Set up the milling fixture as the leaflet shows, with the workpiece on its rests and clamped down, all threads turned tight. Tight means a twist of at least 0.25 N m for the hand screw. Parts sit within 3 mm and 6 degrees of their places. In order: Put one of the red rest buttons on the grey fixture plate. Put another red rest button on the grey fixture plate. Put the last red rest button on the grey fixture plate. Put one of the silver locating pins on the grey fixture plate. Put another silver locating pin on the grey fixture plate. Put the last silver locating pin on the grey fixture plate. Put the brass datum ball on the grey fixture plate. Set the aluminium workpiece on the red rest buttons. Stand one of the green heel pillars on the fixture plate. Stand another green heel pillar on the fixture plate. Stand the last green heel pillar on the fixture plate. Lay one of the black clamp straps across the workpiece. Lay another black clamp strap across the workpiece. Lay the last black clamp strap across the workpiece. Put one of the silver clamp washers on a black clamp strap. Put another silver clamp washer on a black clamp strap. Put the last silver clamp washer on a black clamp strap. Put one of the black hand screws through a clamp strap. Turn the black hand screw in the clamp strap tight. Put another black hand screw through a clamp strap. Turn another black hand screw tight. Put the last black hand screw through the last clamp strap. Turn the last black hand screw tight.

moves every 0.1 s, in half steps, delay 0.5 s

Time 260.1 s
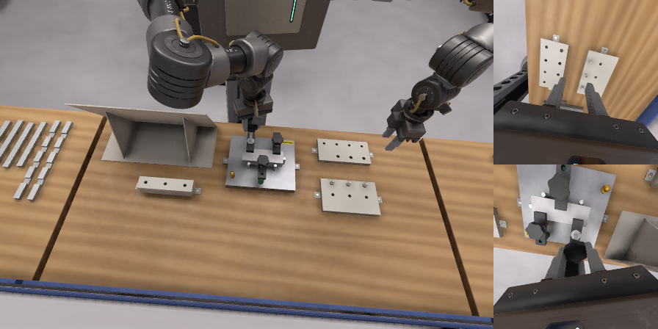C561 R509674380501600500405501468036e472580339 L613661358500600500492500400038e656571394

R497520501
R497540501
R498554499
R501554498
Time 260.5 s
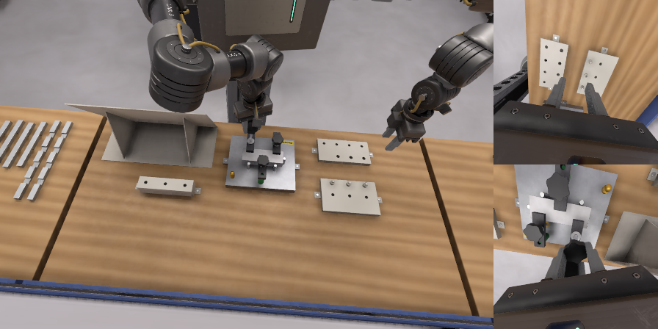C561 R509676380501600500405501468036e473582339 L613661358500600500492500400038e656571394

R500542500e502532501
R499528502500508500500
R500512500498546499500
R499504502500590500500
R500504500500618500500
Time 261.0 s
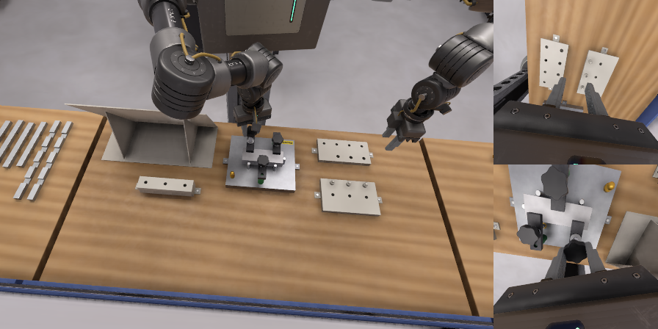C561 R509683380501600500405501468036e473588338 L613661358500600500492500400038e656571394

R500504500500624500500
R499504502500624500500
R499504502500626500500e502506501
R499504502500626500500e516482503
